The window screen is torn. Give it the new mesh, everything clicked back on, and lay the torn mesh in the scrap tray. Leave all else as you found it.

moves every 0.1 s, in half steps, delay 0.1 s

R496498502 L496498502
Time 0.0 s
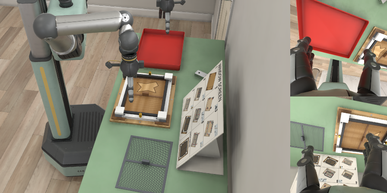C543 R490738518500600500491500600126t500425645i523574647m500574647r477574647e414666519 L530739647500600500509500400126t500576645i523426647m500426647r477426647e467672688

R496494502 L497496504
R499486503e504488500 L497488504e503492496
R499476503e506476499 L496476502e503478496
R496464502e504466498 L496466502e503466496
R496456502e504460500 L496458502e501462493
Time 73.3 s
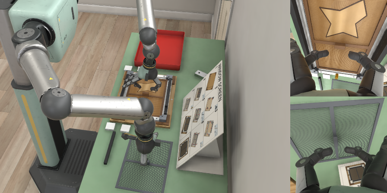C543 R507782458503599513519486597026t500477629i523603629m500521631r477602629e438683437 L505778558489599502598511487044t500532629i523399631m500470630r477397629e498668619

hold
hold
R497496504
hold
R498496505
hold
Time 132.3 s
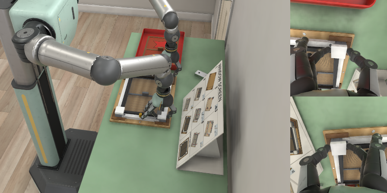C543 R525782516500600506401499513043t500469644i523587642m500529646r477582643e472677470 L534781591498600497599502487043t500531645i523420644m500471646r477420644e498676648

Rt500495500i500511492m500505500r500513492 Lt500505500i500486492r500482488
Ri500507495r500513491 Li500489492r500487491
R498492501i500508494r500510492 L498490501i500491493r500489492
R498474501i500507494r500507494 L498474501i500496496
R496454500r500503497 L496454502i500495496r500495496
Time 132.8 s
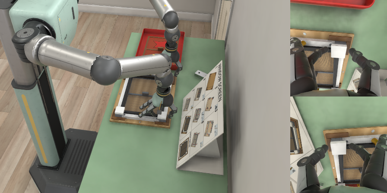C543 R525779516500600506401499513052t500464644i523598633m500534646r477599632e471676470 L535779591498600497599502487052t500536645i523405636m500466646r477400631e497674649

R488434497r500504496 L491434504e494460505
R476424491i500504496r500504496 L480424514
R458428482498500501500 L463428529i500496497
R442444475496500500500 L449442542502500499500i500496497
R430456469e460470457 L440458551i500496496
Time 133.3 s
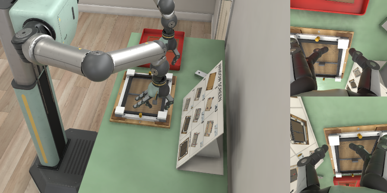C543 R517762512500600505401500513052t500464644i523600632m500534646r477598633e464666462 L528761597498600497599501487052t500536645i523401632m500466646r477398629e493664659

R422466466496502502500e454458458 L433468554503500501500i500497497
R419470465496502502500r500504496e451462461 L433470554503500501500i500497497e465466552
R419472465496500502500e449476458 L432472557503500501500i500497498e460462552
R421472464496500502500e446484455 L432472557503500501500
R427474466e446474466 L436474552504500500500i500496497
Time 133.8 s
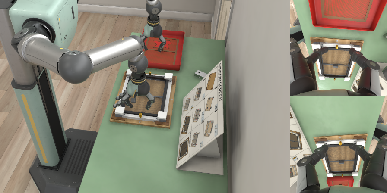C543 R495753503500600502401500514052t500464644i523600632m500534646r477598633e449658449 L509753612499600499599501487052t500536645i523399631m500466646r477398629e482656676

R433478470496500502500r500504496e451476472 L444478546i500498498
R445480477e461488479 L456482538502500499500e465482534
R458486482498500501500e470496483 L465486530e471478523
R474492488r500506494 L477490517i500498498e484488512
R488496494 Li500497497
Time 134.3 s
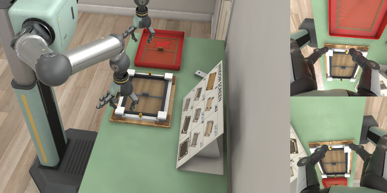C543 R483749497500600500401500514052t500464644i523600632m500534646r477598633e439654443 L499749621500600500599500487052t500536645i523400631m500466646r477398629e474653685

hold
Rr500504496
L496498502
hold
hold
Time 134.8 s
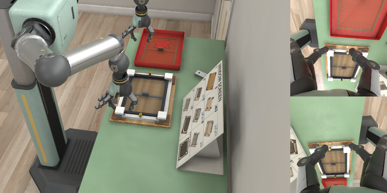C543 R482749497500600500401500514052t500464644i523600632m500534646r477599633e438654442 L498749622499600501599501487052t500536645i523400631m500466646r477398629e473652686

hold
Rr500504496
hold
hold
hold
Rr500504496
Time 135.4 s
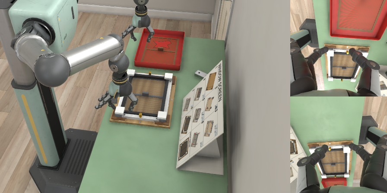C543 R482749497500600500401500514052t500464644i523600632m500534646r477598633e438654442 L498749622499600501599501487052t500536645i523400631m500466646r477398629e473652686

hold
hold
hold
Rr500506494
hold
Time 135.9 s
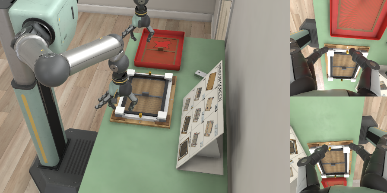C543 R482749497500600500401500514052t500464644i523600632m500534646r477598633e438654442 L498749622499600501599501487052t500536645i523400631m500466646r477398629e473652686

Rr500504496
Rr500504496
hold
Rr500504496
hold
hold
hold
Rr500504496
hold
hold
hold
Rr500506494
hold
hold
Rr500504496
hold
hold
hold
hold
Rr500504496
hold
hold
hold
Rr500504496
hold
hold
hold
Rr500504496
hold
hold
hold
Rr500504496
hold
hold
hold
hold
Rr500504496
hold
hold
hold
hold
Rr500504497
hold
hold
Rr500504496
hold
Rr500504497
hold
hold
Rr500501499
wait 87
done
